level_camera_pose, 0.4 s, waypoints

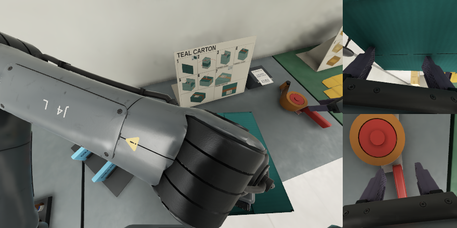R 764 523 303, -7 91 41, 88 -13 45, 58. L 192 348 -19, 52 84 -16, 29 0 96, 94. Base. Head 0 64. Camera 600, 0 90 44, 100 0 0
R691631326493591541588487545058 L548587245552584484529500596094 B500500500 E500500

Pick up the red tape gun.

R691644325493591540588487546048 L548588245552584484530500596094
